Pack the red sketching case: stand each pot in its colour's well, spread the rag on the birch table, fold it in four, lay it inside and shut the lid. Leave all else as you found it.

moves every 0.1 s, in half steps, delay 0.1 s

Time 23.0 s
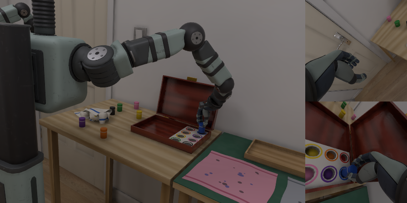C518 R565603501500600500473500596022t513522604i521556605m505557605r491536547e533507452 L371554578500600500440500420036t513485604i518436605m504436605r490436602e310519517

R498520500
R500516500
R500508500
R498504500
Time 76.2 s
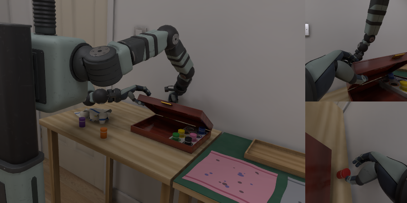C518 R536603553500600500479500598040t512513605i520565606m505565605r492534555e515510483 L499581516590542486459567438047t512491605i518432605m504431605r490431602e407544540

R499518494
R497522493 Lt500499499
R497520493
R497510495
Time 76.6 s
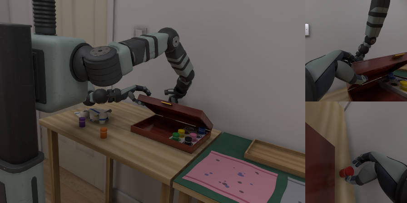C518 R536607552500600500479500598040t512513605i520565606m505565605r492534555e515513483 L499581516590542486459567438046t512490604i518432605m504431605r490431602e407544540

R498502498
Lt501499500
hold
Rt500502500i500498500m500498500
R496502497t500506500i500494500m500495500
R496506497
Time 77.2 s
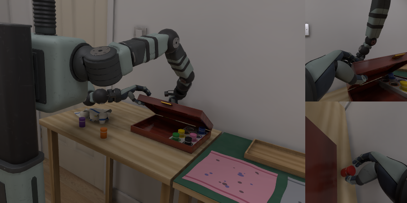C518 R536608552500600500479500598038t512514605i520564606m505564605r492534555e515514484 L499581516590542486459567438046t513490604i518432605m504431605r490431602e407544540

Rt500505500i500494500m500495500
R498500500t500505500i500494500m500495500
Rt500505500i500494500m500495500
Rt500505500i500494500m500495500 Lt500500501
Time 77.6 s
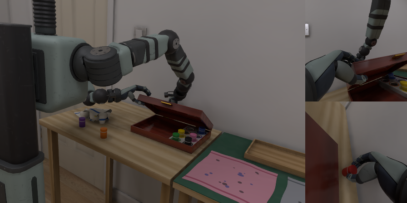C518 R536609551500600500479500598025t513520605i520557606m505558605r492534555e516514484 L499581516590542486459567438046t513490604i518432605m504431605r490431602e407544540

Rt500502499i500497499m501500500
Rt501508498i499496499m500498499r500500499
Rt501514496i499494498m500496498r500500497 Lt499499500
Rt502516496i499492498m500494498
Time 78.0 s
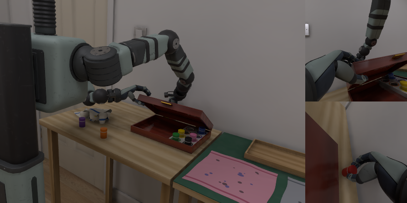C518 R536609551500600500479500598023t512521605i520556606m505557605r492534554e516514484 L499581516590542486459567438047t513491605i518432605m504431605r490431602e407544540

R496494497
R496480497t502515496i498491497m500493497r500500498 Lt500499500
R498460498r500500498
R503438492r500500498
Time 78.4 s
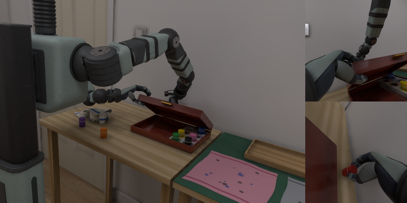C518 R536606551500600500479500598022t512521604i520555606m505556605r492534552e515513483 L499581516590542486459567438046t512490605i518432605m504431605r490431602e407544540

R513422484500502500500
R533428463498512500500m500494498r500500498
R550446444498522500500
R562464434500528500500 Lt501499499
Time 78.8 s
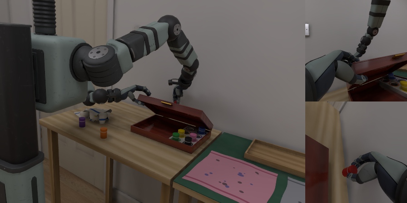C518 R543591544500600500488500599022t513521604i520555605m505556605r492534549e516499475 L499581516590542486459567438046t512490605i518432605m504431605r490431602e407544540

R567476430500528500500r500501498
R569482429500526500500
R569482429500526498500
R567482429500526498500 L496498499
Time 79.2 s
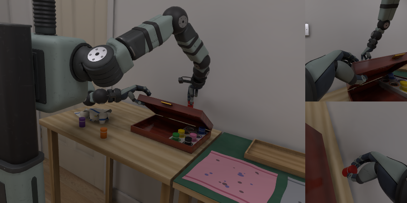C518 R559587529500600500509500600022t513521604i520555605m505556605r492535548e520494465 L499581516590542486459567438045t513489604i518432605m504431605r490431602e407544540

R567480429500526500500r500501499
R566482426500528500500
R562484424498528500500 Lt500500501
R551490416498528500500
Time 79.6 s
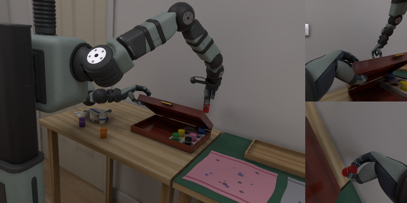C518 R573584514500600500527500596022t513521604i520555605m505556605r492536547e523492458 L499581516590542486459567438045t513489604i518432605m504431605r490431602e407544540

R540496410500528500500 L498496502t500500501
R523504404500530498500 L505486509495500503500
R509510402500530498500 L511474518491500507500
R498514406500526500500e500486453 L519464532484500511500
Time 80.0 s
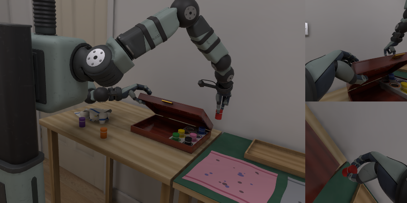C518 R580584492500600500550500587022t513521604i520555605m505556605r492536547e524488445 L501579519589544485457564436047t513491605i518432605m504431605r490431602e405539542

R490516415500524500500 L525456541479500515500
R489512435500518500500 L529456546479500517500
R491508458498510500500 L530462548477500516500
R493504481498506500500 L531470552475500518500t500499499
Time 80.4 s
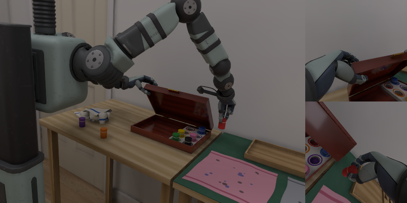C518 R579587478500600500561500579022t513521604i520555605m505556605r492536547e523486439 L506571527584549478452550428046t513490605i518432605m504431605r490431602e401528544

L531476554477500518500
L531482554477500518500
R498498498 L531488552475500518500
L533494553477500516500
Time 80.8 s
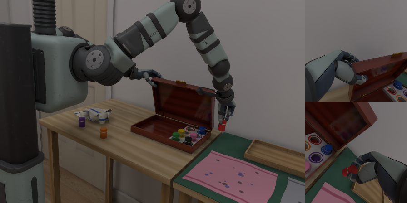C518 R579588477500600500562500578022t513521604i520555605m505556605r492536547e523485438 L514566539577555468447529420046t513490604i518432605m504431605r490431602e399521544

L533496553479500517500
L527500543481500513500
L520504534484498509500
R496496499 L516504527486498508500
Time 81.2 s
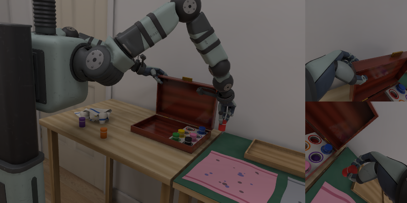C518 R579588476500600500562500578022t513521604i520555605m505556605r492536547e523485438 L521566550571557458445508417046t513490604i518432605m504431605r490431602e406521541

L514504523488500508500
L513504520490500508500
L511502518493500507500
L504500511
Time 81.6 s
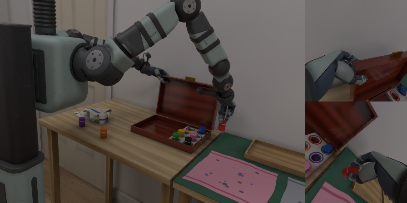C518 R579588476500600500562500578022t513521604i520555605m505556605r492536547e523485438 L525567555568557454445498417046t513490604i518432605m504431605r490431602e411523538

hold
L496498497
L496498497
hold
hold
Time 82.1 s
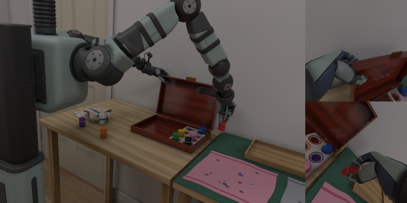C518 R579588476500600500562500578022t513521604i520555605m505556605r492536547e523485438 L525568556568557454445498417046t513490604i518432605m504431605r490431602e412524538

R493498505500494500500 L484490499
R485500514500486500500 L467480500
R478500523500478500500 L445470501504500501500e449476526
R472500532500472500500 L427470499508502503500
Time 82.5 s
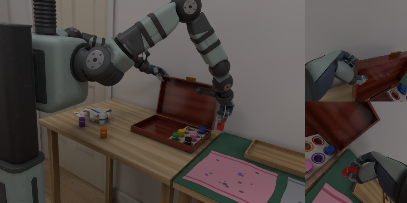C518 R577588479500600499557501582022t513521604i520555605m505556605r492536547e523485438 L521565556568558454445498417046t513490604i518432605m504431605r490431602e408521539

R469500535500468500500 L413480499510502510500
R468500535500466500500 L405492496511500516500
R467502537502464500500 L404496491513500519500
R469502537502464500500 L406498492513500519500
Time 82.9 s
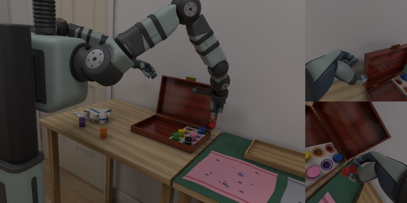C518 R571589487500600500534500594022t513521604i520555605m505556605r492536547e524487441 L501562555562567459445500417046t513490604i518432605m504431605r490431602e392512545

R469502537500466500500 L412496495511500516500
R469502537500466498500 L419498496509502516500
R467502537500466500500 L440498496506502513500
R468502535500466500500 L460498497505500509500
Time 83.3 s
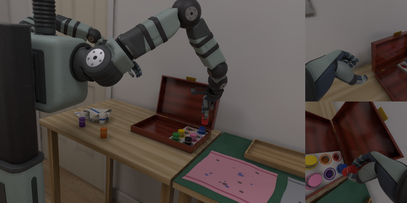C518 R564590495500600500508500600022t513521604i520555605m505556605r492536547e525490445 L483562554553577464445500417046t513490604i518432605m503431605r490431602e378503544

R469502535500466500500 L480498499
R471504536500466500500
R472506534500466500500
R474510530500466500500
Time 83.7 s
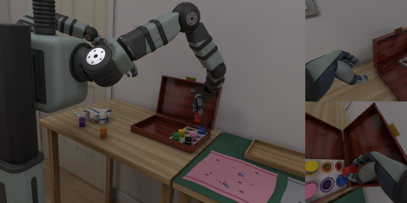C518 R558591504500600500478500598022t513521604i520555605m505556605r492536547e526494452 L480562554551579465445499417046t513490604i518432605m504431605r490431602e375501543

R475524526500472500500
R478536523500482500500 L496498497
R485536516502492500500
R493530507
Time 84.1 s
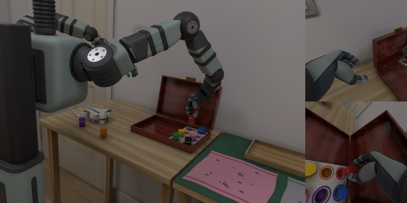C518 R554598509500600500464500593022t513521604i520555605m505556605r492536547e528501457 L480562554551579465445499417046t513490604i518432605m504431605r490431602e375501543

R494518499500500500500
hold
R498498500
hold
hold
